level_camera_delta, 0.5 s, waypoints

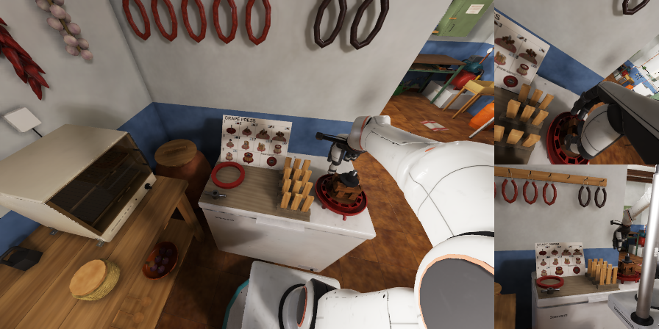R 361 503 483, 3 100 1, 44 -2 90, 48, tips 21 32 176, 34 101 178, 9 102 178, -14 58 93, -30 56 84. Base. Head 12 46. Camera 1637, 0 72 69, 100 0 0

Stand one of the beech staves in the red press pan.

R440587495499472502501t499500500i500500500m500501500r500499501l500500500 B500500500 E500500
